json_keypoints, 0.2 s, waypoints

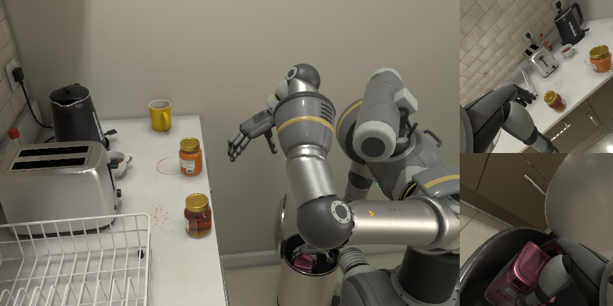R 289 -373 316, 10 -5 -99, 89 -45 11, 77, tips 13 -4 104, 19 88 104, 3 82 106, -10 82 103, -24 79 90. L 599 -6 1141, 0 0 -100, -100 0 0, 81, tips 13 10 103, 18 -89 104, 3 -90 105, -11 -90 102, -24 -88 86. Camera 756 782 1663, -11 -83 -55, -99 13 0
{"right": {"points": [276.8, -366.6, 435.0, 246.2, -351.1, 310.3, 331.9, -394.7, 321.4], "thumb": [13.1, -4.0, 103.9], "index": [18.5, 88.4, 104.2], "middle": [3.5, 82.5, 105.8], "ring": [-10.4, 82.2, 102.6], "little": [-23.6, 78.9, 90.2]}, "left": {"points": [599.5, -6.2, 1261.1, 549.2, -6.3, 1141.1, 649.8, -6.1, 1141.1], "thumb": [12.6, 10.3, 103.3], "index": [17.7, -89.0, 104.3], "middle": [3.4, -89.5, 105.3], "ring": [-10.5, -90.1, 102.1], "little": [-23.6, -87.9, 85.7]}}

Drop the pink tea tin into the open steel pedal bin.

{"right": {"points": [276.0, -366.5, 435.1, 251.5, -354.2, 311.2, 324.6, -391.3, 320.5], "thumb": [12.1, 17.0, 104.9], "index": [17.5, 69.4, 108.2], "middle": [3.5, 70.5, 105.8], "ring": [-10.4, 76.2, 103.6], "little": [-22.6, 77.9, 90.2]}, "left": {"points": [600.2, -6.0, 1260.0, 549.7, -6.1, 1140.1, 650.3, -5.9, 1139.9]}}
